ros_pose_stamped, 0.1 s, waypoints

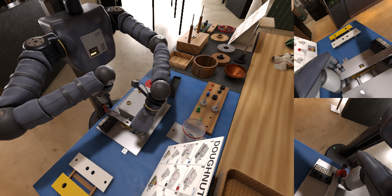R 332 -183 104, 21 -3 -98, -98 0 -21, 8, tips 15 31 124, 16 63 125, 7 45 62, -11 43 56, -22 42 51. L 520 -171 78, -22 4 -98, -4 100 5, 8, tips 16 -31 124, 15 -63 125, 7 -45 63, -10 -43 56, -22 -42 51. Base. Camera 762 -371 625, -43 50 -75, 80 60 -5
right_pose: {position: {x: 0.3321, y: -0.1826, z: 0.1042}, orientation: {x: -0.702, y: 0.704, z: -0.084, w: 0.064}}
right_gripper: {position: 0.0079}
right_thumb: {thumb_x: 0.0154, thumb_y: 0.0313, thumb_z: 0.1242}
right_index: {index_x: 0.0161, index_y: 0.0630, index_z: 0.1247}
right_middle: {middle_x: 0.0067, middle_y: 0.0455, middle_z: 0.0623}
right_ring: {ring_x: -0.0105, ring_y: 0.0429, ring_z: 0.0561}
right_little: {little_x: -0.0222, little_y: 0.0422, little_z: 0.0508}
left_pose: {position: {x: 0.5201, y: -0.1708, z: 0.0777}, orientation: {x: 0.021, y: -0.994, z: -0.023, w: 0.109}}
left_gripper: {position: 0.0081}
left_thumb: {thumb_x: 0.0155, thumb_y: -0.0310, thumb_z: 0.1238}
left_index: {index_x: 0.0152, index_y: -0.0628, index_z: 0.1250}
left_middle: {middle_x: 0.0070, middle_y: -0.0453, middle_z: 0.0628}
left_ring: {ring_x: -0.0104, ring_y: -0.0431, ring_z: 0.0562}
left_little: {little_x: -0.0217, little_y: -0.0417, little_z: 0.0510}
base: {forward: 0.0000, left: 0.0000, turn_left: 0.000}

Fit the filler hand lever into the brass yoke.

right_pose: {position: {x: 0.3365, y: -0.1818, z: 0.1042}, orientation: {x: -0.704, y: 0.702, z: -0.080, w: 0.070}}
right_gripper: {position: 0.0000}
right_thumb: {thumb_x: 0.0209, thumb_y: 0.0603, thumb_z: 0.1112}
right_index: {index_x: 0.0193, index_y: 0.0399, index_z: 0.1156}
right_middle: {middle_x: 0.0067, middle_y: 0.0446, middle_z: 0.0633}
right_ring: {ring_x: -0.0103, ring_y: 0.0427, ring_z: 0.0560}
right_little: {little_x: -0.0214, little_y: 0.0413, little_z: 0.0506}
left_pose: {position: {x: 0.5229, y: -0.1712, z: 0.0777}, orientation: {x: 0.021, y: -0.994, z: -0.023, w: 0.109}}
left_gripper: {position: 0.0000}
left_thumb: {thumb_x: 0.0177, thumb_y: -0.0437, thumb_z: 0.1199}
left_index: {index_x: 0.0172, index_y: -0.0503, index_z: 0.1210}
left_middle: {middle_x: 0.0069, middle_y: -0.0450, middle_z: 0.0633}
left_ring: {ring_x: -0.0108, ring_y: -0.0426, ring_z: 0.0557}
left_little: {little_x: -0.0208, little_y: -0.0409, little_z: 0.0517}
base: {forward: 0.0003, left: 0.0000, turn_left: 0.000}
